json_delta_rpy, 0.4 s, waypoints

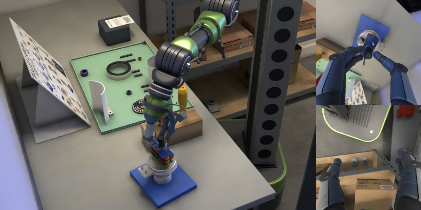R 116 -245 656, 6 15 -99, 91 40 12, 126, tips 0 -75 146, 12 74 147, -12 74 147. L 341 732 1041, -2 -2 -100, 63 78 -3, 23, tips 0 20 146, 12 -19 147, -12 -20 147. Base. Camera 298 1639 1902, 4 -77 -63, -100 -1 -4

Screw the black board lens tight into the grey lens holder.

{"right": {"position": {"x": 0.1, "y": 0.0, "z": 0.0}, "rotation": {"roll": 0.1, "pitch": 0.0, "yaw": 0.0}, "index": {"index_x": 0.0, "index_y": -0.1, "index_z": 0.0}, "middle": {"middle_x": 0.0, "middle_y": -0.1, "middle_z": 0.0}}, "left": {"position": {"x": 0.7, "y": -1.1, "z": -1.0}, "rotation": {"roll": -0.4, "pitch": -0.1, "yaw": -15.6}, "grip": 0.07, "thumb": {"thumb_x": 0.0, "thumb_y": -7.0, "thumb_z": 0.0}, "index": {"index_x": 0.0, "index_y": 7.2, "index_z": -0.4}, "middle": {"middle_x": 0.0, "middle_y": 7.3, "middle_z": -0.5}}, "base": {"forward": 0.1, "left": 0.1, "turn_left": 0.0}}
